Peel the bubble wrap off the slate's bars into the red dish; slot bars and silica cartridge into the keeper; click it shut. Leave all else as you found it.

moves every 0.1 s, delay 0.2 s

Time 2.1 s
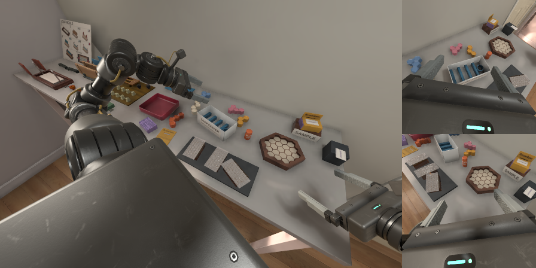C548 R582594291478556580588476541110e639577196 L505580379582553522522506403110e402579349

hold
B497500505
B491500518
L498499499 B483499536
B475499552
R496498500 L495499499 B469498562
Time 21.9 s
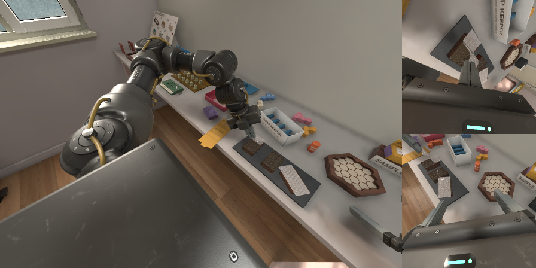C548 R611593278500556583596477515110e639573169 L555605345552584488582446481001e464544378

L510463509
L507462506
L504466504
L503475503
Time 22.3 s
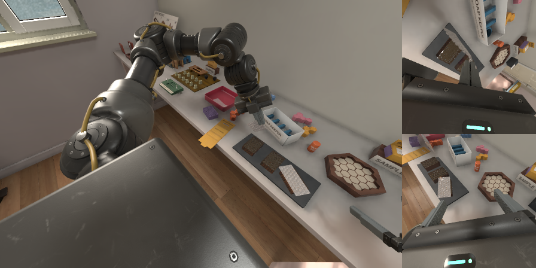C548 R611593278500556583596477515110e639573169 L560591349552584488582446481001e466537377

L502484501
L501493501
hold
hold
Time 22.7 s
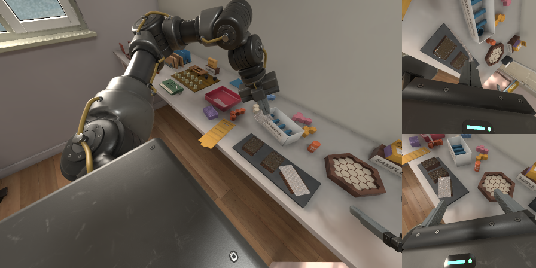C548 R611593278500556583596477515110e639573169 L561582350552584488582446481001e467531376

hold
hold
L497499509500497500500
L494498521500494500500
L489497536501489499500
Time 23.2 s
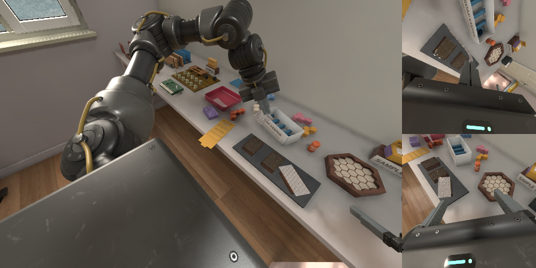C548 R611593278500556583596477515110e639573169 L561582350552584488582446481001e467531376

L485497549501484499500
L483498556500482499500e476501499
L483500556500482499500
L484501556501482499500
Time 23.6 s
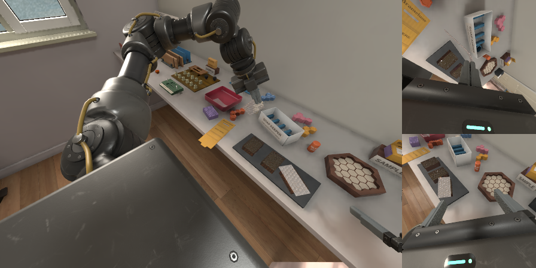C548 R611593278500556583596477515110e639573169 L555581370554584500584446499001e458533376

L483503556501481499500
L483503556500481499500
L482504557500481499500
L483505556501482499500
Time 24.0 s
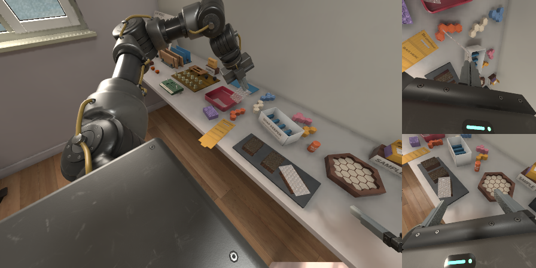C548 R611593278500556583596477515110e639573169 L548581391554583513581444519001e452534376

L483506556501482499500e498501500
L483508554501482499500
L484511552501482499500
L488521539501486500500
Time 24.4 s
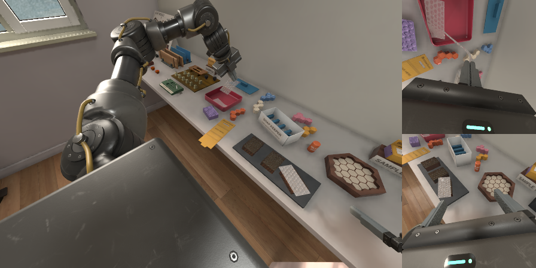C548 R611593278500556583596477515110e639573169 L541584415550582527572443539001e450536376

L492529525501491500500
L497536509500495499500
L500539497
L501539490
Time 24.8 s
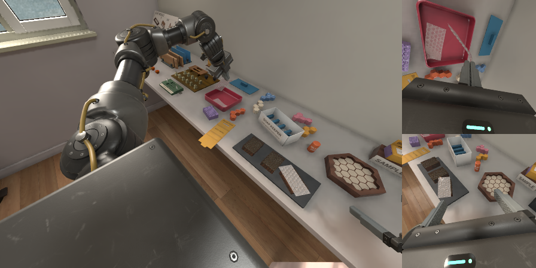C548 R611593278500556583596477515110e639573169 L536596430545582536564443551001e451542377

L501536487
L501532486
L501528487e497509500
L501520491e499504501
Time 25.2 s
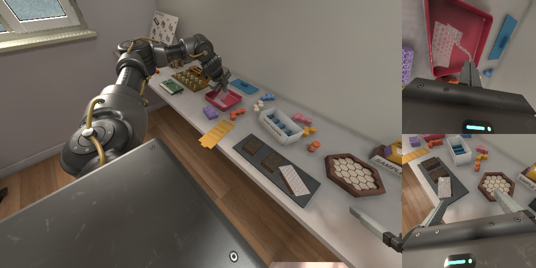C548 R611593278500556583596477515110e639573169 L536612425545582536563442552001e449549377

L501513494500500500540
L501506497500500500540
L500502499500500500540
L500499500500500500529
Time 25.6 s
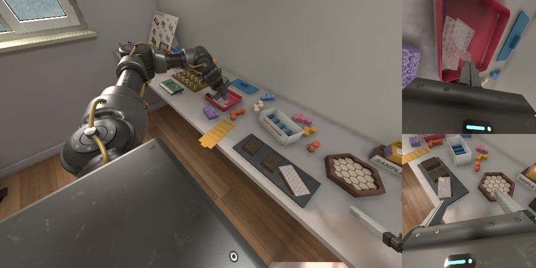C548 R611593278500556583596477515110e639573169 L537618422545582536563442552006e448550377

hold
hold
hold
hold
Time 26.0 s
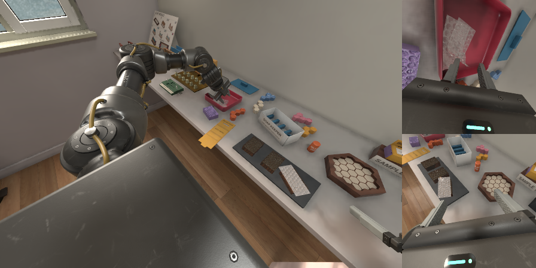C548 R611593278500556583596477515110e639573169 L537618422545582536563442552042e448551377

L498495499
L496489497
L494480494
L493473491500501500500
L498473484500501501500
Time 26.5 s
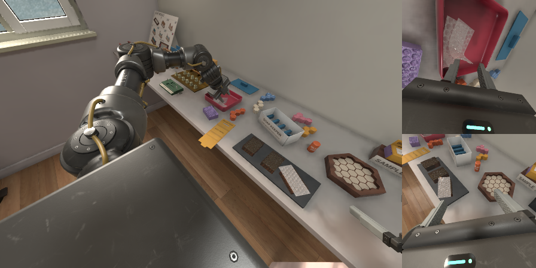C548 R611593278500556583596477515110e639573169 L535615422545582536563442552042e447550377

L506478476500502501500
L519487467500503501500
L528496460499504501494
L531501454499504501500
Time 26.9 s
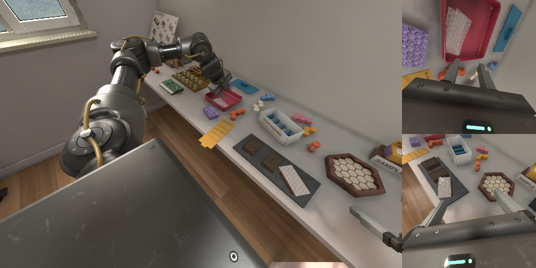C548 R611593278500556583596477515110e639573169 L538604412545582535565443550042e447545377

L530502452499504501500e529494503
L528502451499504501500e531492502
L526501449500504501500e534492501
L525502448500504501500
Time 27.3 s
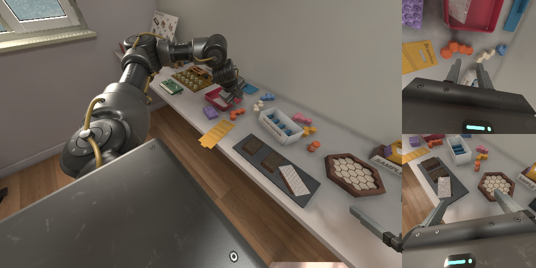C548 R611593278500556583596477515110e639573169 L549604394546583532568444547036e455544378

L524502449499505501500
L522502447499505501500e539488496
L520502447499504500500e543482492
L518501446499504500500e545477488
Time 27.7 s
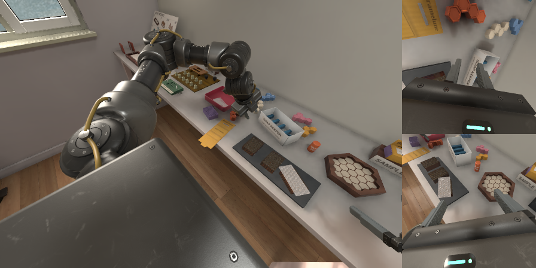C548 R611593278500556583596477515110e639573169 L560605372547584529572445542036e471541378

L516502445499504501500e547474484
L515501445500504501500e551469478
L513502445500504501500e552474474
L512501444499504501500e553475467
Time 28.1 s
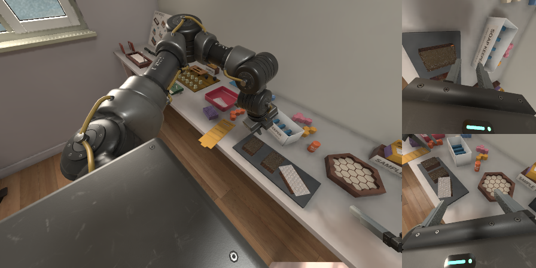C548 R611593278500556583596477515110e639573169 L567606349548584525575446539036e490532373

L511502444499504501500e551475463
L510501444499504501500e550480459
L508501444499503501500e548481453
L507501443499503501500e545478446
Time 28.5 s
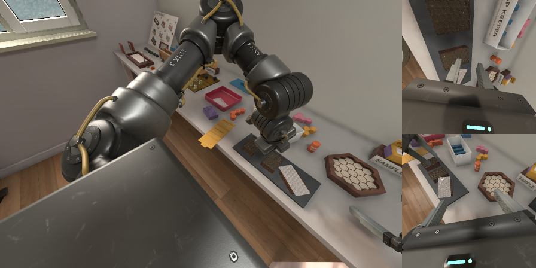C548 R611593278500556583596477515110e639573169 L573607323548585522578447534036e518519355

L506502443500504501500e541482445
L504502446500504501500e535490449
L502501453499503500500e527495456
L502501466499502500500
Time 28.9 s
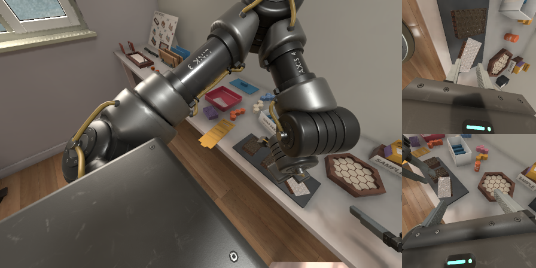C548 R611593278500556583596477515110e639573170 L576608299548585519580448530036e536511333

L501500479
L500500491
L500500497
hold
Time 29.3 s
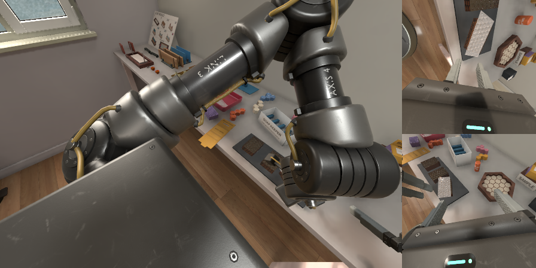C548 R611593278500556583596477515110e639573170 L577608288549586518580448529036e541511323

hold
L505507502
L510514503
L513518504500501500500
L512519504
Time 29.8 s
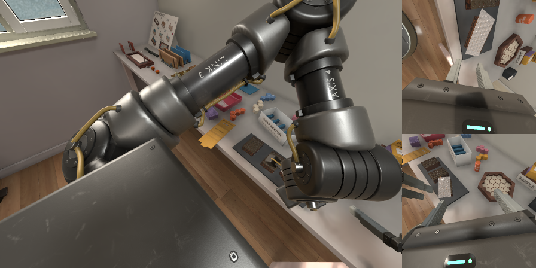C548 R611593278500556583596477515110e639573170 L578610289548586518580448529036e543514324

L509517504
L507513503
L505508502
L503505501
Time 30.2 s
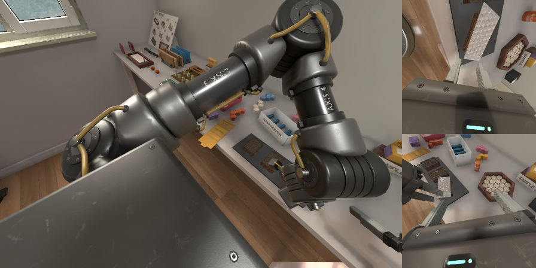C548 R611593278500556583596477515110e639573169 L583618290548586518581448529036e544522326

hold
L500501500
L500500500500500500464
hold
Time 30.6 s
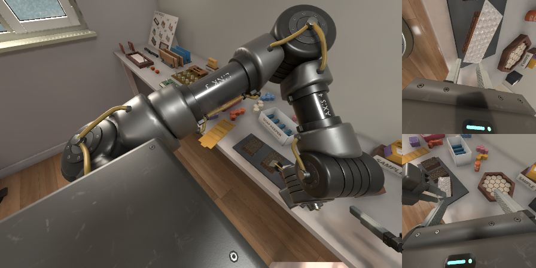C548 R611593278500556583596477515110e639573169 L584619291549586518581448528036e545523327

hold
hold
hold
L499500500
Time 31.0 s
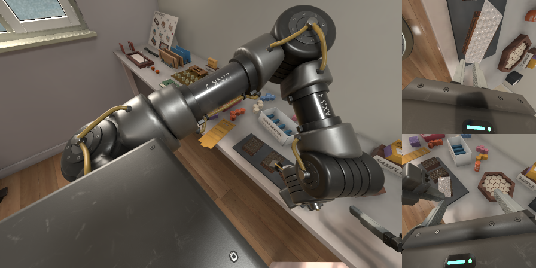C548 R611593278500556583596477515110e639573169 L584619291549586517581448529004e545523327

L499499500
L499496503
L499492506
L498486512
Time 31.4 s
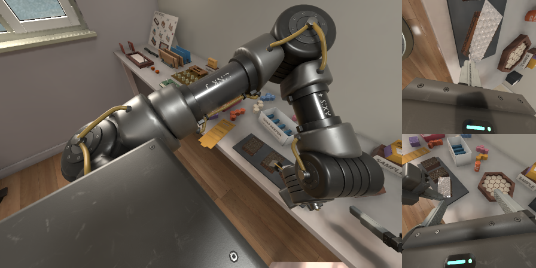C548 R611593278500556583596477515110e639573169 L584619291549586518581448528001e544523327

L497479518
L496475522e477478520
L495472524
L495471523
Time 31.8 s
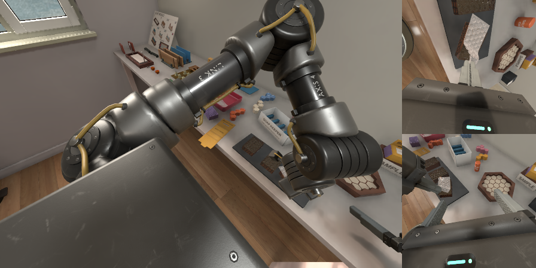C548 R611593278500556583596477515110e639573169 L583612296549586517581448528001e540519332

L496470521
L497466518
L498463514
L498463509
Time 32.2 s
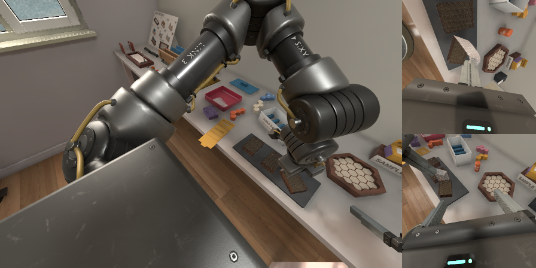C548 R611593278500556583596477515110e639573169 L581597307549586517581448529001e525507342

L499466506
L500475504e485482499
L500485502
L500493501
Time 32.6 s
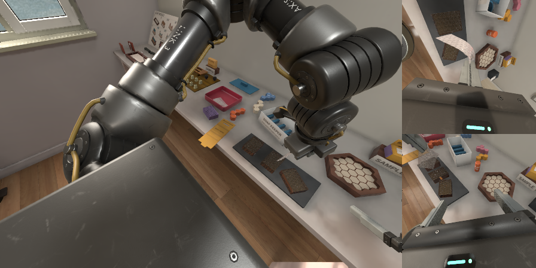C548 R611593278500556583596477515110e639573169 L580583310549586517581448528001e517498343

hold
hold
hold
hold
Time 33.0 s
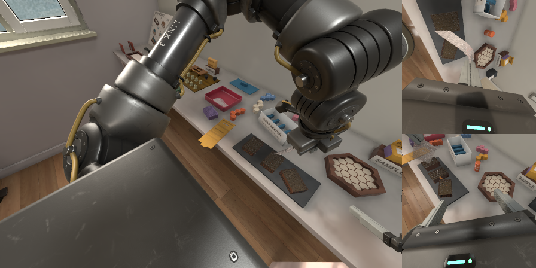C548 R611593278500556583596477515110e639573169 L580582310549586517581448529001e515497343

R496501504499499500500 L498499506500499500500
R492503510498498500500 L496498515
R485506521496496500500 L493496529500498499500
R478508530494493500491 L489494541501497498500
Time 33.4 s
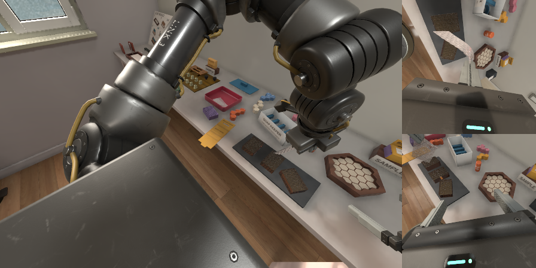C548 R610593279499556583596477516110e639573171 L580581312548586518581448529001e515497344

R472510536492491501500 L487493550501496498500
R469511539491490501500 L486493553501496498500e459508528
R468511540491490501500e495488560 L485495554501496498500e458510526
R469512539491490500500e493483556 L484497554501496498500e458513525
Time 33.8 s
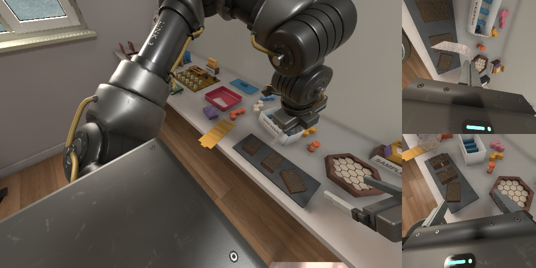C548 R598598293489565575593481531101e640573195 L575579332550584521578446533001e499500357

R469511539492490500500e487486556 L483499555501495498500
R469511540492490501500e483493554 L483500555501495498500
R469511539491490501500 L483501555502496498500
R469511539491490501500 L483501554502496498500
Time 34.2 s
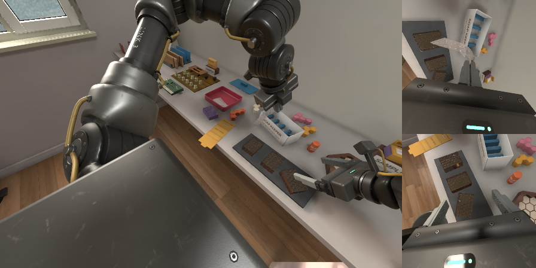C548 R586602309479573565588485545101e637568214 L568578353550583525574444536001e485505364

R469511539491490501500 L482501554501495498500
R470510538492491500500 L481502553501495498500
R472510535493491500500 L480503553502495498500e467516507
R476509531494492501500 L480503553502495498500e472513504
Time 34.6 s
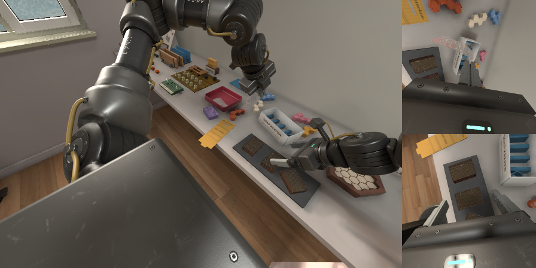C548 R571608327468581549580495560101e622564242 L560579379551581530570441540001e466516372

R483506521495495501500 L480503552501496498500
R491503512497497500500 L480503552501496498500
R496501506 L479506551502495498500
L479508550502495497500
